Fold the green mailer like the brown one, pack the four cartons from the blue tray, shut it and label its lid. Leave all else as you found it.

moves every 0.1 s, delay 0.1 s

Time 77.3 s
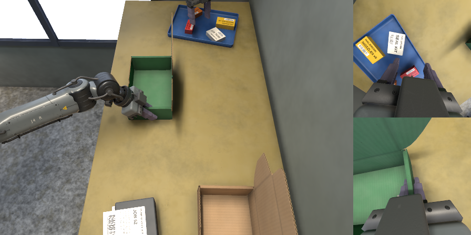C559 R478695368561579501500500400014e374635314 L524678476513597479415500447067e434600482

R503497500
R502494500
R493485500
R483477499
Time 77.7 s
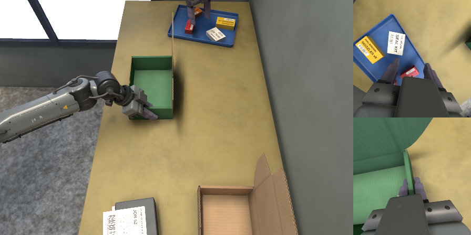C559 R479693368561579500501500400025e374634314 L524678476513597479415500447067e434601482

R475470497 L499501500
R473466494
R480471482500500504500
R489480469501500509500
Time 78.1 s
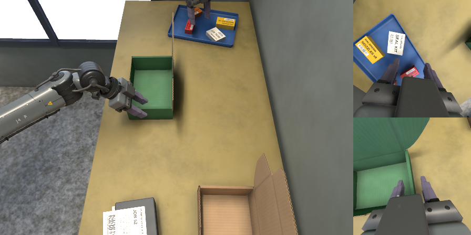C559 R469681366562579500501500400046e369632306 L523678477513597479415500447067e434601482

R495485462500500511500
R496490461499500511500
R497495473500500507500
R498499489500500503500
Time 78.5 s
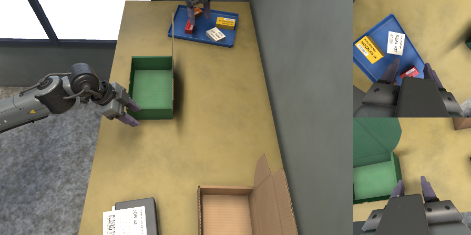C559 R466673351550587500501500400046e355637320 L523678477513597479415500447067e434601482

hold
hold
hold
hold
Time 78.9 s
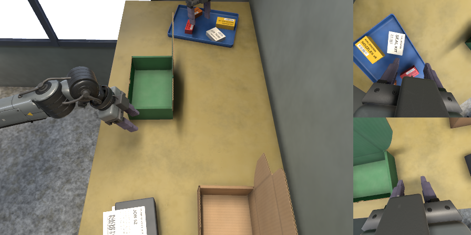C559 R465673348547588500501500400046e353638325 L523678476513597479415500447067e434601482

R501500500
R501500500
R501500501
hold
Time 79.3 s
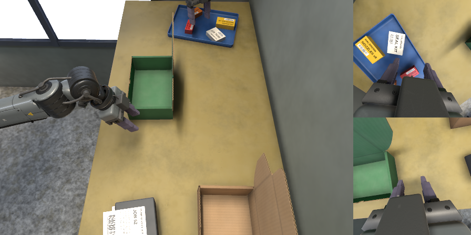C559 R466673349547588500501500400046e354638325 L523678477513597479415500447067e434601482

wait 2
L500500501
R501500501 L499500502500499500500 B500501498
R502500502500499500500 L498500504 B500501496
R502500503 L497500505500499500500 B499501494
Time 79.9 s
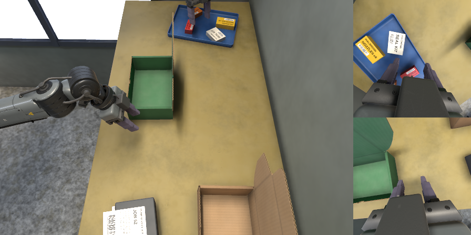C559 R466673349547588500501500400046e354638325 L523678477513597479416500446067e434601482

R503500504500499500500 L497500506500499500500 B499502493
R504500504500498500500 L496500508500498500500 B499503492
R505500506500498500500 L496500511500497500500 B499503490
R506500507500498500500 L495500512 B499503488
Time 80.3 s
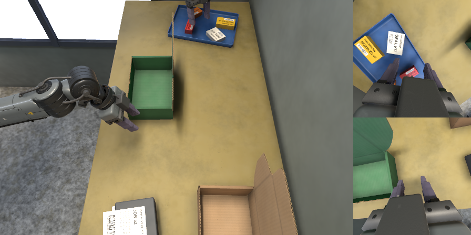C559 R466673349547588500501500400046e353638327 L523678477513597479416500446067e434603483

R506500506500497500500 L493501511500498500500 B499503487
R506500507500497500500 L494500512500497500500 B499504486
R506500508500497500500 L493500515500496500500 B499505485
R508500509500496500500 L492500516500496500500 B499505483
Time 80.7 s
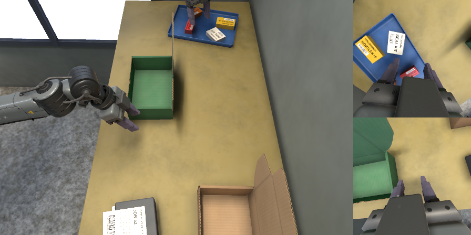C559 R466673349547588500501500400046e353639330 L523678477513597479416500446067e434605484

R509500510500496500500 L491500517500496500500 B499505482
R508500510500496500500 L491500517500497500500 B499505481
R509500510500496500500 L491500518500496500500 B498505480
R509500511500496500500 L490500519500496500500 B498506479
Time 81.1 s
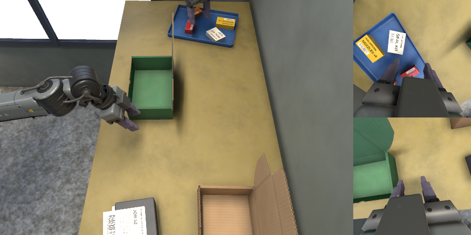C559 R466673349547588500501500400046e353639335 L523678477513597479416500446067e434609485

R509500511500496500500 L489500520500496500500 B498506478
R510500512500495500500 L490500521500495500500 B499506478
R511500512500495500500 L490500520500495501500 B499507477
R511500512500495500500 L489500520500495501500 B498507477
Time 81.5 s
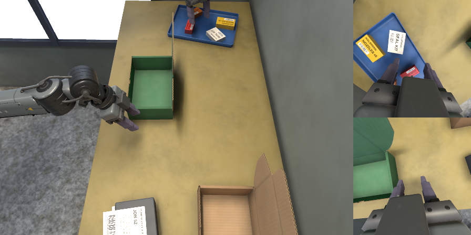C559 R466673349547588500502500400046e352639339 L523678477514597480416500446067e435612485

R510500513500495500500 L489500522500495500500 B498507476
R509500513500496500500 L487501523500496500500 B498506476
R511500513500496500500 L488501522500496500500 B498506476
R512500512500495500500 L490499521500495500500 B498507476
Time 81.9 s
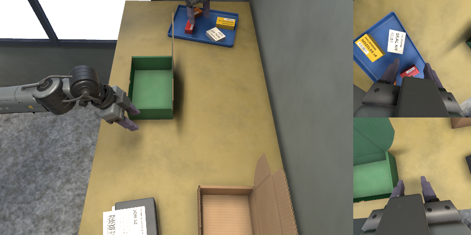C559 R466673349547588500501500400046e352639344 L523678478513597480416500446067e436615486

R511500512500495500500 L489500522500495500500 B498507476
R510500513500495500500 L489500523500495500500 B498507476
R510499513500495500500 L488501521500495500500 B499507476
R510500512500495500500 L489500520500495500500 B499507476
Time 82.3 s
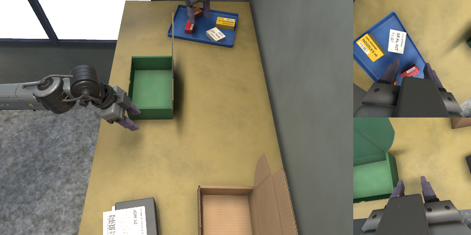C559 R466673349547588500502500400046e352639349 L523678478513597480416500446067e437618486

R511500512500495500500 L490500520500495500500e493506501 B498506477
R510500511500496500500 L489500520500496500500 B498506478
R508500511500496500500 L488501519500496501500 B498506479
R509500511500496500500 L491499519500496500500e494504498 B498506480
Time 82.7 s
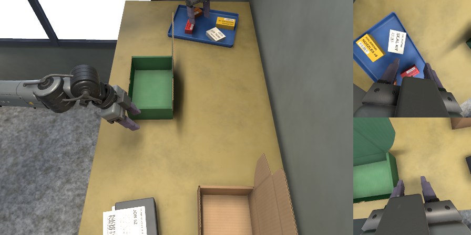C559 R466673349547588500502500400046e352638353 L523678478514597479416500446067e439621484

R510500511500496500500 L492499518500496500500e493506490 B499505481
R508500509500496500500 L491501516500496500500e493506488 B499505481
R507500507500496500500 L492501514500496500500e494506490 B499505482
R507500509501497500500 L492501515501497500500e495504491 B499505483
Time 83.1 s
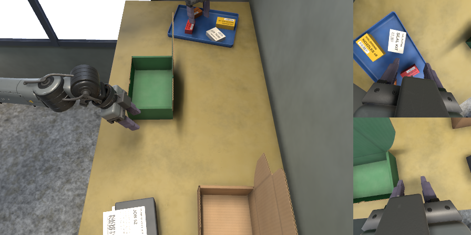C559 R466673349547588500502499400046e352637356 L523678478514597479416500445067e440623478

R507500509501497500500 L493500515501497500500e496503492 B499504485
R506499507500497500500 L493500512500497500500e497502493 B499504486
R505500505499498500500 L494500511500498500500e498501494 B499504488
R505500506500498500500 L495500510500498501500e498501495 B499503489
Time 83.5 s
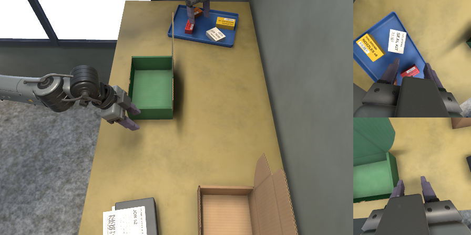C559 R466673349547588501502500400046e353637359 L523678478514597479416500445067e442625473

R505500505500498500500 L496500509500498500500e498501497 B499502491
R504500504500498500500 L497500506500498500500e498501498 B499502492
R502500503 L497500505 B499502494
R502500503500499500500 L498499504 B500502495
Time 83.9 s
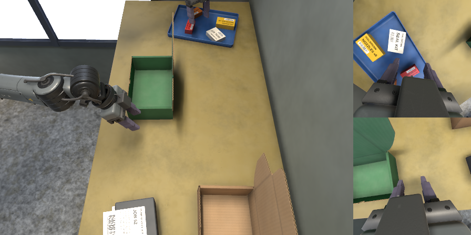C559 R466673349547588501502500400046e353636360 L523678478513597479416500446067e442625470

L499500503 B500501497
L500500501500499500500
hold
hold
